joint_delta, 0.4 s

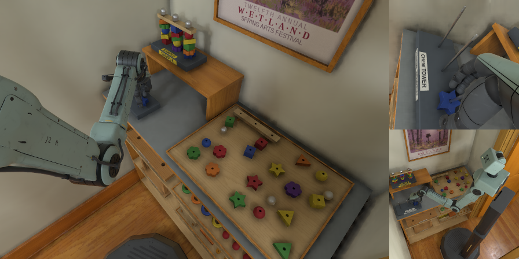R joints -17 13 94 6 -75 -11, 605 205 61, -7 -5 -100, 87 48 -9, 58, tips 19 17 149, 31 94 150, 8 95 150, -13 48 79. Torso joints 833. Base. Camera 55 -283 678, 59 25 -76, 39 -92 0

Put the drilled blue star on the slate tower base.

R502510546503445505499t500501500i500500500m500500500r500501500 B500500500
